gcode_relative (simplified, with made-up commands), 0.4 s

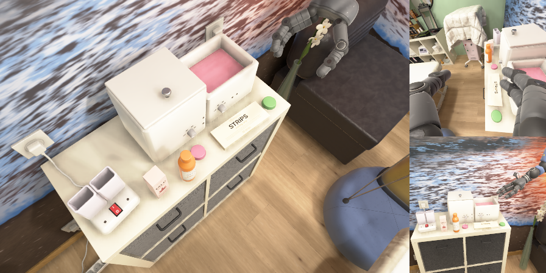R 405 -637 293, 85 13 -51, 2 -97 -22, 109, tips 0 -70 177, 15 62 178, -15 62 178. Camera 901 -437 802, -31 -33 -89, -75 66 2

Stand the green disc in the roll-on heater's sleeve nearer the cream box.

G91 G1 X-8.2 Y-1.2 Z-25.9 A-1.0 B6.7 C0.5 S79.5
M100 (thumb) 0.0 10.4 0.2
M100 (index) 0.0 -13.8 0.2
M100 (middle) 0.0 -13.8 0.2
